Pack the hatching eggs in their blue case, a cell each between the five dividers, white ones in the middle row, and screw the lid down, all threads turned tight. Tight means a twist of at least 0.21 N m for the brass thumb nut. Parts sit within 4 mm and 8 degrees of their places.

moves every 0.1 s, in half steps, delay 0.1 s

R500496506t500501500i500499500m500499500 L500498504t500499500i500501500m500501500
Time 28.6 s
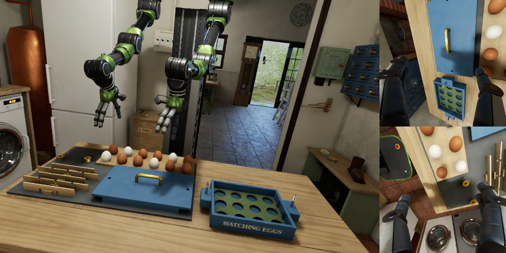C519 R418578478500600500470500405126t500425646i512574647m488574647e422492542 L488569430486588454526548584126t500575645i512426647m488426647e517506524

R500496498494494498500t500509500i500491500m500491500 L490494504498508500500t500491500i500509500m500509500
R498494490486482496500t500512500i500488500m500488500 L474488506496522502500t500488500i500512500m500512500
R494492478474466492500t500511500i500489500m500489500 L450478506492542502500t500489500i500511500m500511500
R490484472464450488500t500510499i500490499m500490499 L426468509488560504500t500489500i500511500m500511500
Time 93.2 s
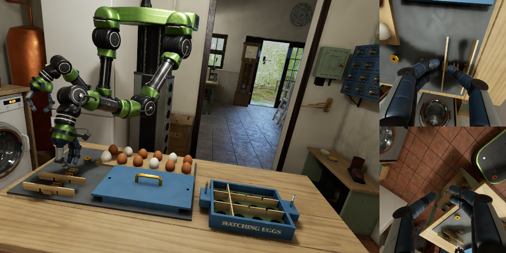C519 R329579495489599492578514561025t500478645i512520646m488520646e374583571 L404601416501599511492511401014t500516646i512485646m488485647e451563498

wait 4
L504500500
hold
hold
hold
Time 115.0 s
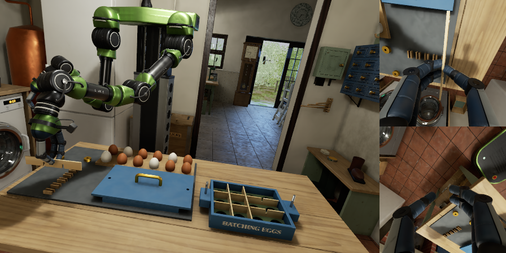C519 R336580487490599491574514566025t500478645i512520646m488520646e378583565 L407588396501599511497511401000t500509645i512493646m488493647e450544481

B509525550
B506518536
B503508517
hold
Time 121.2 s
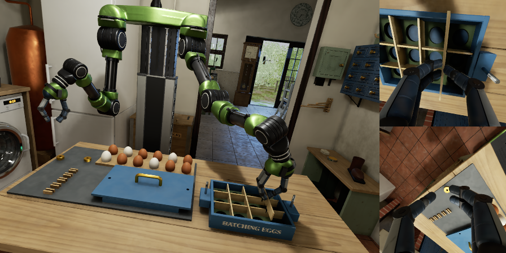C519 R362579466491599490564514576025t500478645i512520646m488520646e391583550 L579603400490599507599511490000t500509645i512493646m488493647e533542478

L500506502
L498506500
L497504495
L497502495
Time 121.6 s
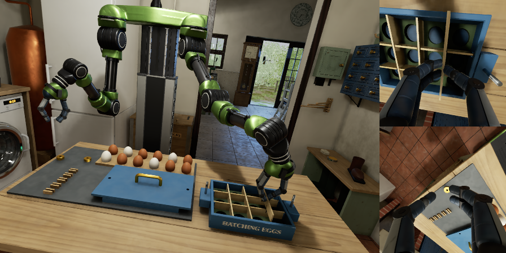C519 R362579466491599490564514576025t500478645i512520646m488520646e391583550 L579604400489599507599511490000t500509645i512493646m488493647e533542478

L498502498
hold
L500502502
L497504504
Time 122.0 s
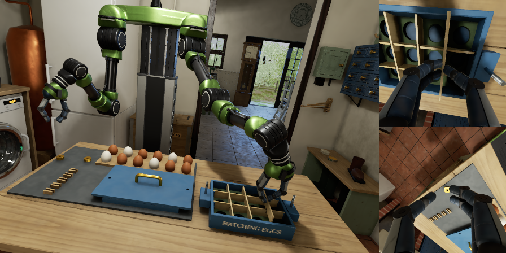C519 R362579466491599490564514576025t500478645i512520646m488520646e391583550 L579605399489599507599511490000t500509645i512493646m488493647e533541477

L497508504
L497508504
L500508502
L500504502
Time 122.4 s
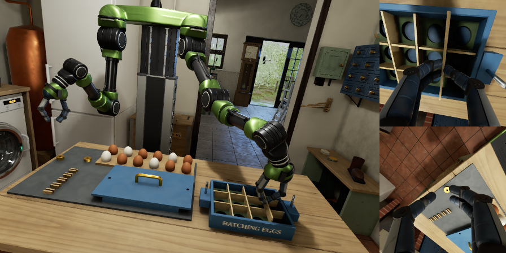C519 R362579466491599490564514576025t500478645i512520646m488520646e391583550 L579607399489599507599511490000t500509645i512493646m488493647e533540477

hold
hold
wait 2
L499498504496498499500
L498500508492498500500
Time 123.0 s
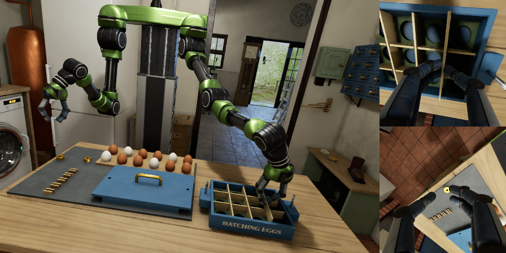C519 R362579466491599490564514576025t500478645i512520646m488520646e391583550 L579607399490599507599511490000t500509645i512493646m488493647e533541477

L498502508492498500500
L498504508494498501500
L499506506
L499508504
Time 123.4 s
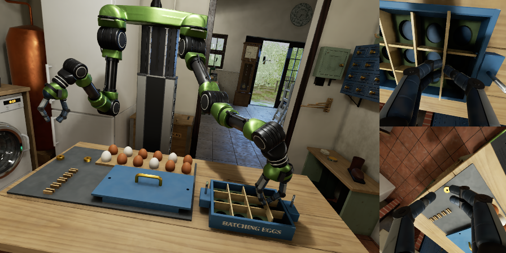C519 R362579466491599490564514576025t500478645i512520646m488520646e391583550 L579608400489599502599511491000t500509645i512493646m488493647e533545480

L497506504
hold
hold
Lt500488495m500514493
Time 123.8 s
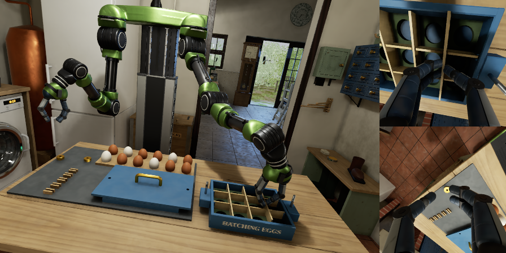C519 R362579466491599490564514576025t500478645i512520646m488520646e391583550 L579609400489599502599511491000t500509645i512493646m488493647e533545480

L499498504
hold
hold
L500508502
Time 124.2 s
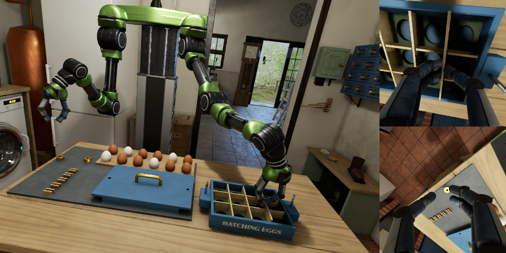C519 R362579466491599490564514576025t500478645i512520646m488520646e391583550 L579609400489599502599511491000t500509645i512493646m488493646e533545480

L498516502
hold
hold
L500500502
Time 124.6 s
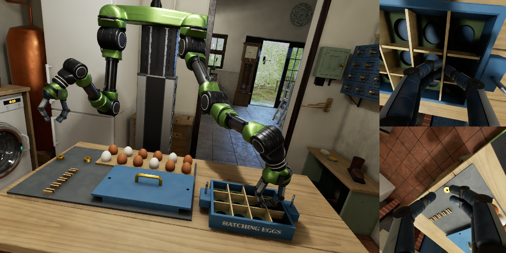C519 R362579466491599490564514576025t500478645i512520646m488520646e391583550 L579612400489599502599511491000t500509645i512493646m488494646e533544479

hold
hold
hold
hold
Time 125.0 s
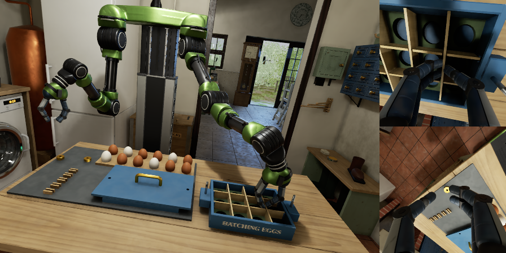C519 R362579466491599490564514576025t500478645i512520646m488520646e391583550 L579612400489599502599511491000t500509645i512493646m488494646e533544479

hold
hold
L500500502
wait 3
Lt500490496i500510496m500510496
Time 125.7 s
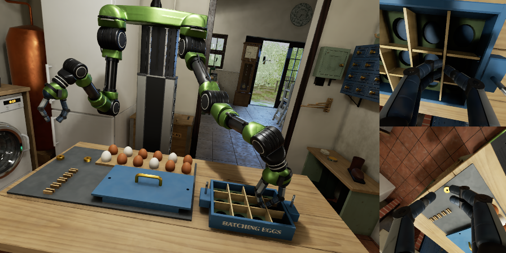C519 R362579466491599489564514576025t500478645i512520646m488520646e391583550 L579612400489599502599511491000t500509645i512493646m488494646e533544479

L497498504t500497499i500503499m500503499
Lt500501500i500499500m500499500
L497494504t500502500i500498500m500498500
L498474502t500503500i500497500m500497500
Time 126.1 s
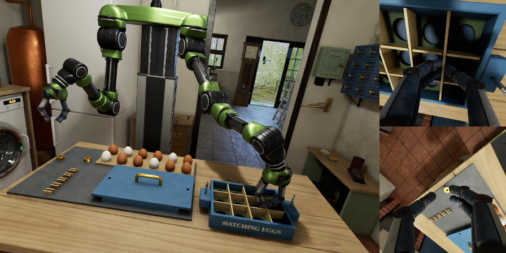C519 R362579466491599490564514576025t500478645i512520646m488520646e391583550 L579612400489599502599511491002t500511645i512492647m488492647e533544479

L497448504t500504500i500496500m500496500
L486416508498504500500t500512500i500487500m500487500
L468398516498508498500t500518500i500481500m500481500
L437402531498516498500t500514500
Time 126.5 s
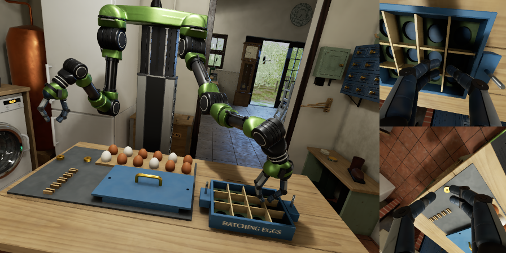C519 R362579466491599490564514576025t500478645i512520646m488520646e391583550 L578601401490599501599510489024t500522645i512481647m488481647e532547481

L407418547500522498500
L380444560501528496500
L362464569501532496500
L353482574501534496500
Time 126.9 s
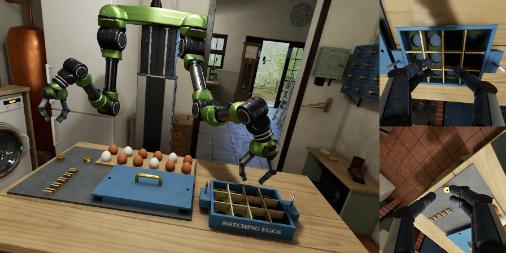C519 R362579466491599490564514576025t500478645i512520646m488520646e391583550 L561590409492600502597508475041t500530645i512471647m488471647e522560490

L349492577501536496500
L349496577500536498500
L348498579498538498500
L349500577498538498500
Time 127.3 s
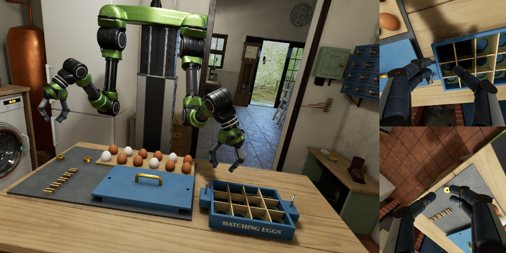C519 R362579466491599490564514576025t500478645i512520646m488520646e391583550 L536589421495600502590505456042t500530645i512471647m488471647e510571503

L346500578499538496500
L347500576499536496500
L347500576498536498500
L349500577498536498500
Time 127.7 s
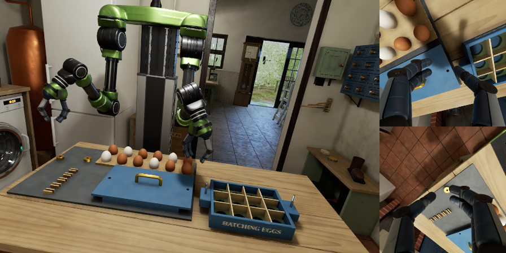C519 R362579466491599490564514576025t500478645i512520646m488520646e391583550 L511589433499600502579502438042t500530645i512471647m488471647e501578517

L349500577498538498500
L349500577498538498500
L349500577498538500500
L349500577498536500500
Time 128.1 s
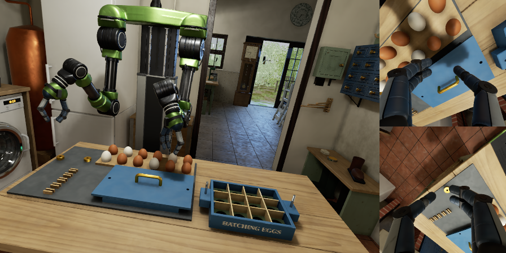C519 R362579466491599490564514576025t500478645i512520646m488520646e391583550 L486589446501600500564499423042t500530645i512471647m488471647e496581528

L349500577496536499500
L349500577496536499500
L349500577496536499500
L349500577496536499500
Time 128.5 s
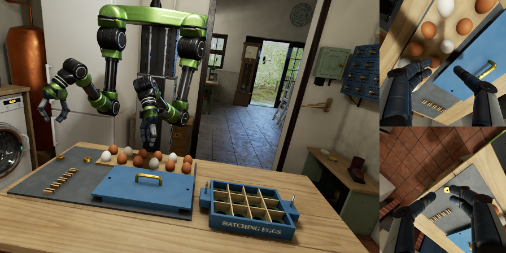C519 R362579466491599490564514576025t500478645i512520646m488520646e391583550 L461589458502600497547497412042t500530645i512471647m488471647e492581534

L349500577498538500500
L353504573498536500500
L360510571498534502500
L376522564498530502500
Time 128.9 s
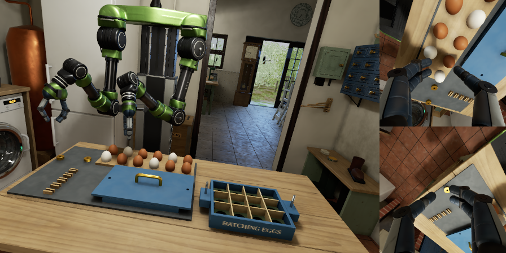C519 R362580466491599490564514576025t500478645i512520646m488520646e391583550 L437589470503600495528494404042t500530645i512471647m488471647e487581536

L396536553498526502500
L430550537498518502500
L461556521
L484542509
